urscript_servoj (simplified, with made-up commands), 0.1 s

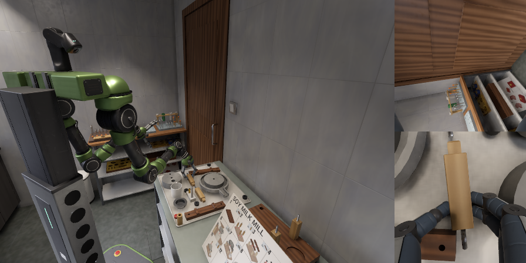R joints -6 14 82 -43 -83 -139, 548 -278 30, -25 -28 -93, -74 68 0, 23, tips 0 -20 144, 12 20 147, -12 20 147. L joints -18 5 127 -2 -101 -2, 598 58 281, 90 -28 -33, -30 14 -94, 126, tips 0 103 127, 12 -102 129, -12 -102 129. Torso joints 648. Base. Camera -405 -867 805, 82 45 -36, 48 -88 -1
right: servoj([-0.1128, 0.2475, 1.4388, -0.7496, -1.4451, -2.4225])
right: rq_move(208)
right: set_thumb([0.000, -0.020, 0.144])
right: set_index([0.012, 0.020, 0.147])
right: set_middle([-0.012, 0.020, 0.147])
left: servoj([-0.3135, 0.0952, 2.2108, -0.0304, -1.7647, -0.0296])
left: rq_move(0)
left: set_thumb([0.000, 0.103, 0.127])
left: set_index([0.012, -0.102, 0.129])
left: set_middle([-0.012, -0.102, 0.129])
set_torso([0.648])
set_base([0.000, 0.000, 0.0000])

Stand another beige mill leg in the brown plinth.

right: servoj([-0.1137, 0.2471, 1.4876, -0.7463, -1.4810, -2.4549])
right: rq_move(238)
right: set_thumb([0.000, 0.012, 0.127])
right: set_index([0.012, -0.010, 0.133])
right: set_middle([-0.012, -0.010, 0.133])
set_base([0.000, 0.000, 0.0001])
